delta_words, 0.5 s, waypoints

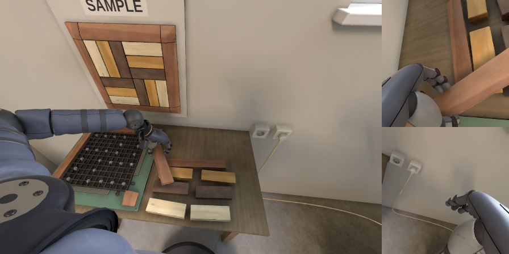R 464 269 76, 0 100 0, 41 0 91, 96, tips 15 -12 123, 21 106 124, 4 106 125, -13 107 122, -28 104 102. L -146 589 393, -23 97 -10, -90 -25 -37, 45, tips 17 -17 124, 24 -76 125, 7 -76 125, -10 -43 56, -22 -42 51. Base. Head 24 47. Camera 655, 0 73 68, 100 0 0

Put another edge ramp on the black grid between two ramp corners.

R right 0 L left 50 near 9 cw 21 close 15t503471492i498515497m499514496r500501500l501500500 B500500500
